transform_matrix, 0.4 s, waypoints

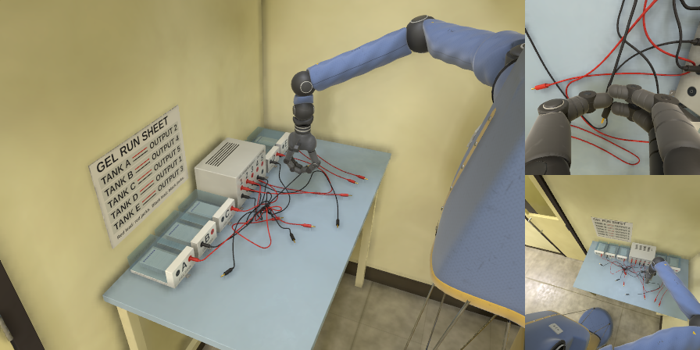R 738 -447 87, 0 1 -100, 100 10 0, 0, tips 0 -12 159, 15 3 160, -15 9 161. Base. Camera 136 843 1016, 43 -71 -55, -86 -51 -2
matrix: -0.099 0.995 0.000 0.738 0.995 0.099 0.008 -0.447 0.008 0.001 -1.000 0.087; gripper: 0.000; thumb: 0.000 -0.012 0.159; index: 0.015 0.003 0.160; middle: -0.015 0.009 0.161
base: 0.000 0.000 0.000

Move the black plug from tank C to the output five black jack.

matrix: -0.105 0.994 0.000 0.737 0.994 0.105 0.007 -0.461 0.007 0.000 -1.000 0.086; thumb: 0.000 0.002 0.149; index: 0.015 -0.008 0.152; middle: -0.015 -0.004 0.153
base: 0.000 0.000 -0.001
